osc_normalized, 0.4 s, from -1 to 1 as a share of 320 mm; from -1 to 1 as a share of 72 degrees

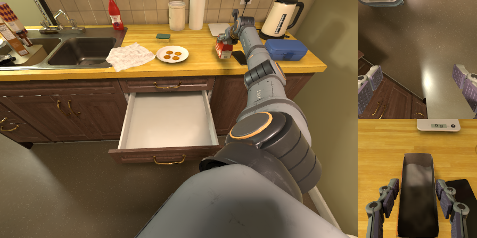R 494 -873 1019, 56 -56 -60, -71 -71 0, 60. L 402 336 1094, 0 0 -100, 0 100 0, 106. Camera 103 -57 1409, 41 -46 -79, -74 -67 0

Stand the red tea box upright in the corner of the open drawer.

[0.001, -0.002, -0.001, 0.000, 0.000, 0.000, -0.12, 0.001, -0.001, 0.000, 0.000, 0.000, 0.000, -1.00]
